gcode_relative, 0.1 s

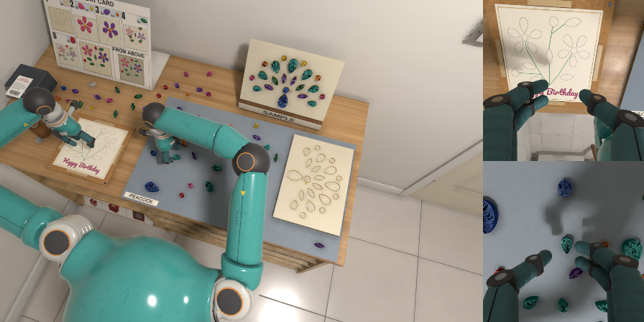R 464 105 861, -1 0 -100, 99 12 -1, 29, tips 0 -24 146, 12 22 147, -12 22 147. L 394 384 912, 1 0 -100, 0 -100 0, 40, tips 0 29 145, 12 -28 147, -12 -28 147. Base. Camera 102 -242 1812, 39 11 -92, 29 -96 1

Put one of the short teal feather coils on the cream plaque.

T1 G91 G1 X0.9 Y0.3 Z-5.5 A0.0 B0.0 C0.0 S23.4
T1 M100 (thumb) 0.0 -0.9 1.0
T1 M100 (index) 0.0 2.0 0.9
T1 M100 (middle) 0.0 2.0 0.9
T2 G91 G1 X0.0 Y0.0 Z0.0 A0.0 B0.0 C0.0 S40.0
